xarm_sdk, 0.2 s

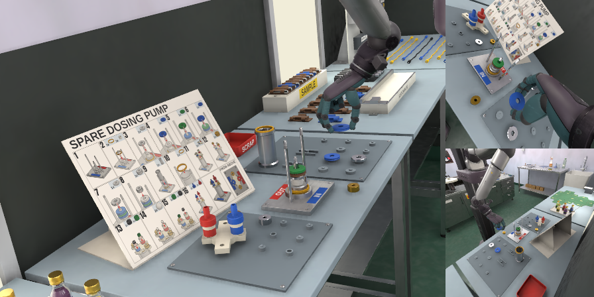R 417 -135 943, 2 -2 -100, 91 40 1, 37, tips 15 20 124, 24 72 125, 6 72 125, -10 43 56, -22 42 51. Base. Camera -12 1119 1369, 50 -80 -32, -86 -49 -13
arm.set_servo_cartesian([417.2, -134.8, 942.7, 179.7, 1.6, 113.8])
arm.set_gripper_position(330)
arm.move_thumb(14.7, 20.1, 124.5)
arm.move_index(24.0, 72.4, 125.4)
arm.move_middle(6.5, 72.4, 125.1)
arm.move_ring(-9.8, 43.0, 55.8)
arm.move_little(-21.8, 41.7, 51.2)
base.move(0.0, 0.0, 0.0)

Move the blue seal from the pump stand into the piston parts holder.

arm.set_servo_cartesian([407.3, -153.1, 894.7, 179.8, 1.6, 106.6])
arm.set_gripper_position(197)
arm.move_thumb(16.1, 29.8, 122.9)
arm.move_index(23.5, 68.2, 124.6)
arm.move_middle(6.4, 69.0, 124.2)
arm.move_ring(-10.0, 42.4, 55.9)
arm.move_little(-21.4, 41.7, 51.2)
